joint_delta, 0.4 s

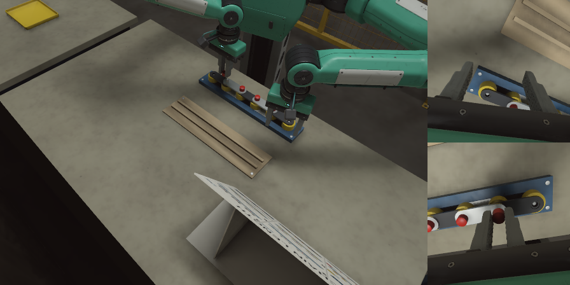R joints 104 14 -105 134 -88 73 -44, 309 -9 101, 1 -1 -100, -30 -96 1, 17. L joints 93 56 -96 126 -90 86 -111, 458 234 112, -1 -1 -100, 0 -100 1, 70. Torso joints 622. Base. Camera 1029 284 742, -55 -25 -80, -44 90 2

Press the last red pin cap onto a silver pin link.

R481474485510462490544491 L500500500500500500501500 B500500500
